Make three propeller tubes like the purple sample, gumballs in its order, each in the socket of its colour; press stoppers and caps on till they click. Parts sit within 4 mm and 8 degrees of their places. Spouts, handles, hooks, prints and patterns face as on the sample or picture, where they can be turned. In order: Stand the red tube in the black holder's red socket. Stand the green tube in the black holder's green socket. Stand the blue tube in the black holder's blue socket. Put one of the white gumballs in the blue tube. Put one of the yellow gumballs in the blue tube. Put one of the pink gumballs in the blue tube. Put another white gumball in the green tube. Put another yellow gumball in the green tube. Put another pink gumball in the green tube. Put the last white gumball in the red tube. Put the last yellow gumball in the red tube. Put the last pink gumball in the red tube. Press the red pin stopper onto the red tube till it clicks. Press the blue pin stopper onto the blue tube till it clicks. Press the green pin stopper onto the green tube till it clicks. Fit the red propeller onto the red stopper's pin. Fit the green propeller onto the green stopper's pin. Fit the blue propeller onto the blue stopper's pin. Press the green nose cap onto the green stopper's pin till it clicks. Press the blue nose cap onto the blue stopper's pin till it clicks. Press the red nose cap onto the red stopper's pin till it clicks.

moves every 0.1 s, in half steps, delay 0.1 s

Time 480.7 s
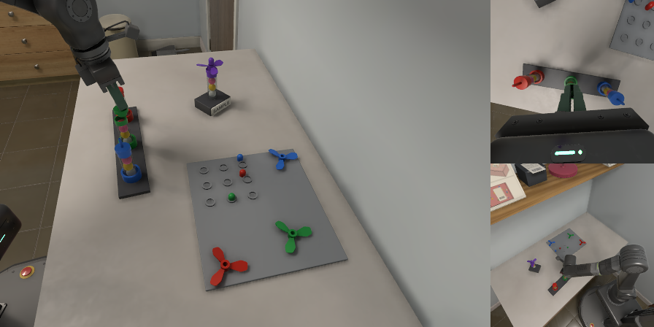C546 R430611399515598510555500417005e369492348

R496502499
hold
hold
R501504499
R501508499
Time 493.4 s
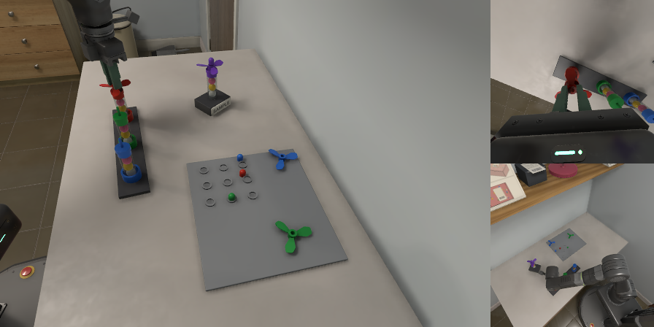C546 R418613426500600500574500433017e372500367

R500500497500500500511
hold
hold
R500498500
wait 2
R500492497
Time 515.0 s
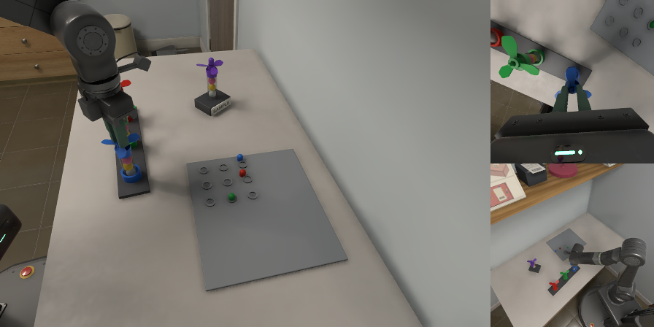C546 R437613372500600500576500435026e376492342

hold
R500494497
R503482497
R519474493
R544474488
R570482483500502500500
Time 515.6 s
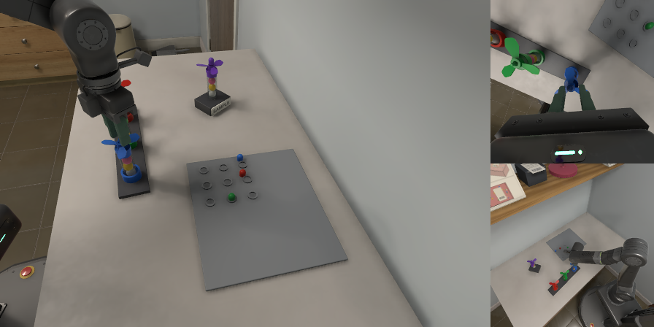C546 R440610371500600500576500435026e377492341

R587494478500504500500
R595504475500510500500
R598514475500514500500
R597520476499520499500
R597526476500524497500
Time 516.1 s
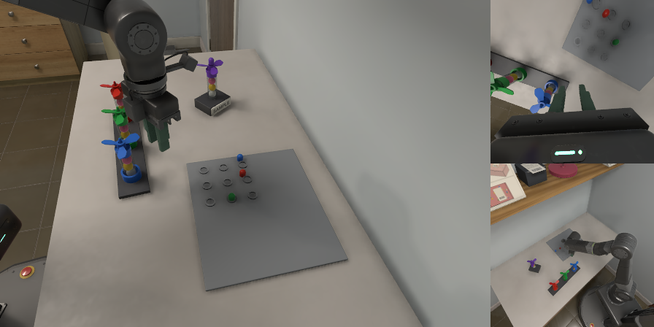C546 R464610365499600500570501429026e394499344

R591534476501528499500
R588542476500530500500
R582550479499530499500
R574558482500528497500
R557560484500526497500
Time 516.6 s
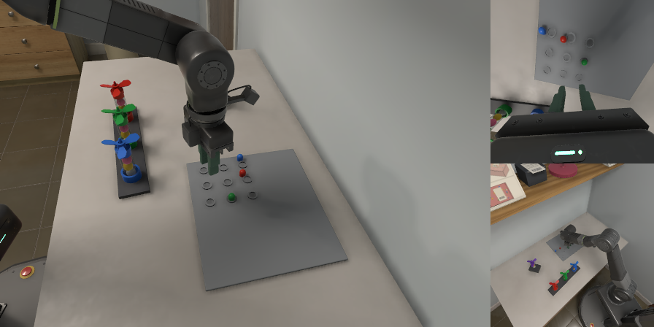C546 R489622360499600500549500413026e415513346

R540558489501522499500
R521548493500518500500
R509532495500512500500
R501516499500506497500
hold
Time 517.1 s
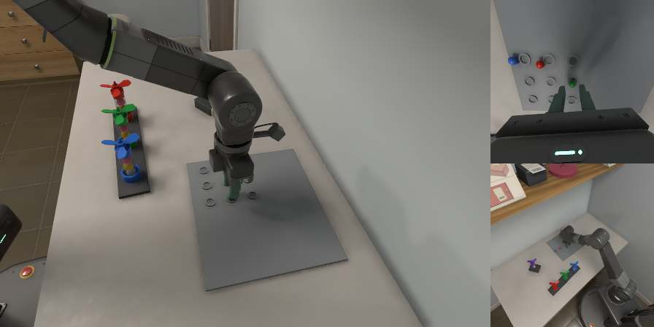C546 R497634358499600500534500406026e423521347

R497500500500500500500
R499498499
hold
R499504499
R499514499
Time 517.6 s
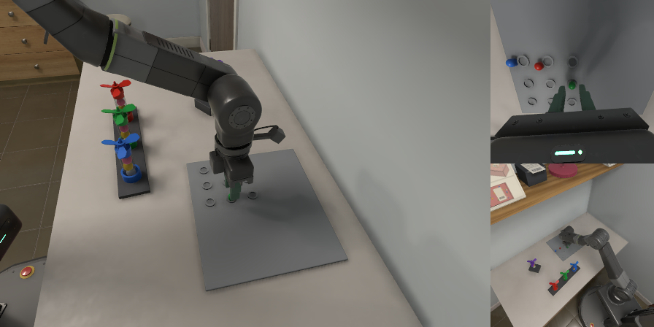C546 R497635358500600500534500406026e423522347

R499522499
R499522499
R497516500
R497508500
R499504499
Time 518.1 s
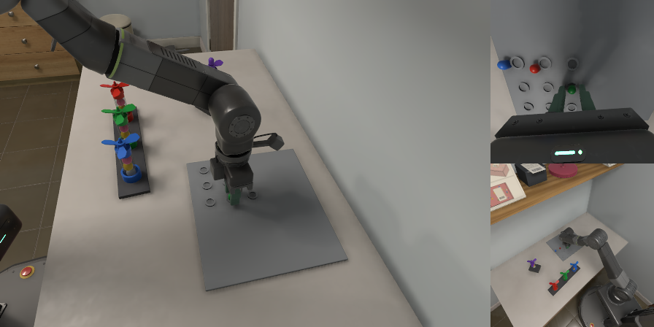C546 R497640358500600500534500406026e425524348

R499500499
R499498499500500500474
hold
hold
hold
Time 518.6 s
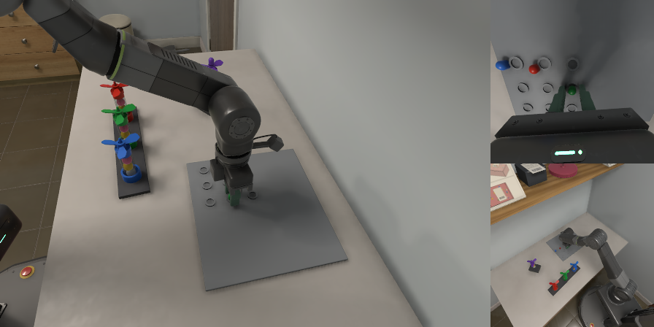C546 R497641358500600500534500406020e425524348

hold
hold
R497492500
R494480500
R480464508
R459448523
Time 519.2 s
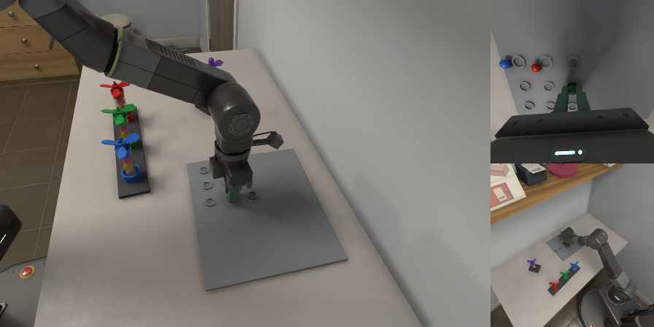C546 R495637358500600500534500406015e423521348

R440442536
R426444541
R420448544500502500500
R418450548500504500500
R418452548501506501500
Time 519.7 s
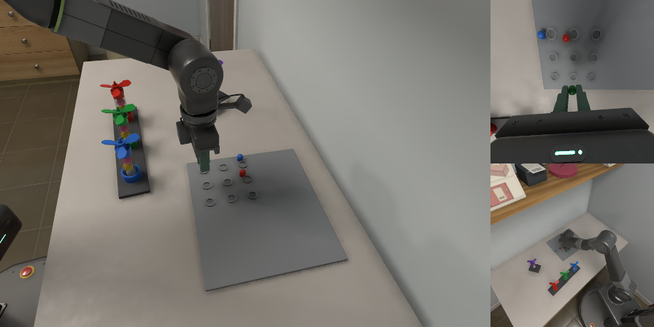C546 R476623370501600500532499405015e405507350

R416454548501508501500
R416458548500508500500
R414460549500508500500
R414462549501508501500
R411464549501508501500
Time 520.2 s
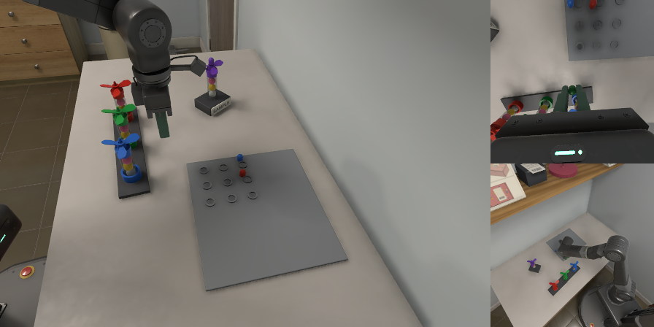C546 R454612384501600500525500403015e387498350

R411470549500508503500
R414474549499508501500
R421482545500508500500
R431490538
R451500527501504501500
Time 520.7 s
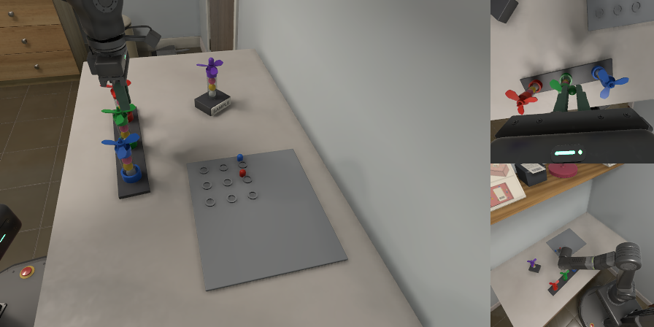C546 R432606396501600500518499402015e373493350

R473508515
R486510505
hold
hold
hold
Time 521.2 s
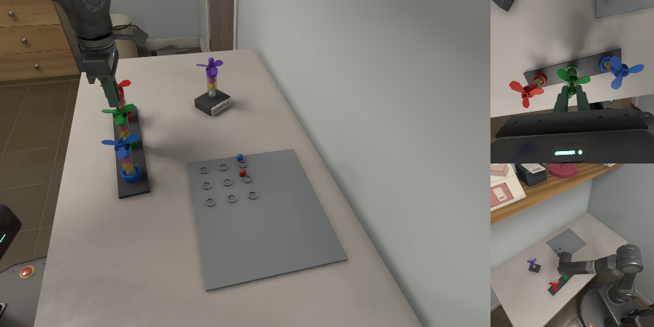C546 R428607399500600500517500401015e372493351

R501502499
R501504499
hold
hold
R499498499
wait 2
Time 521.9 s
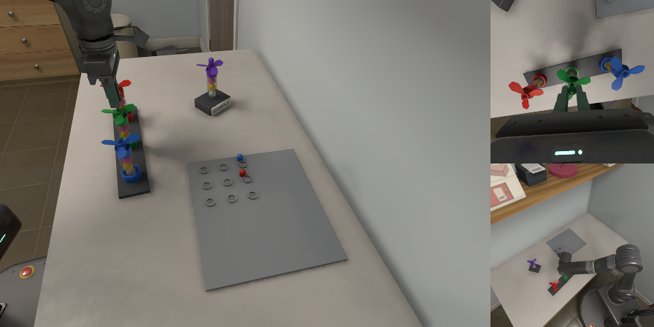C546 R428608399500600500517500401015e372493351

hold
R500500497
R500502497
R499508499
R499512499
R499514499
R500512497
